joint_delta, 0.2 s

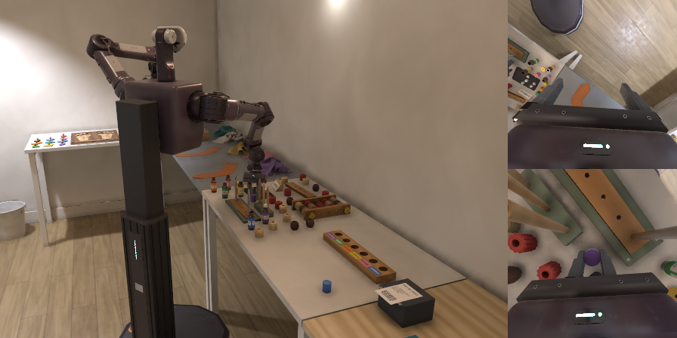R joints 80 7 -128 58 -67 22 -57, 467 -131 34, -30 -11 -95, -36 93 0, 28. L joints 5 135 3 116 -74 43 121, 372 397 444, 0 0 -100, 0 100 0, 110. Torso joints 838. Base. Camera -1177 -1282 809, 78 55 -30, 57 -82 0

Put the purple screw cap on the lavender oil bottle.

R582548499659511439431473 L502500500501499500500500 B500500500
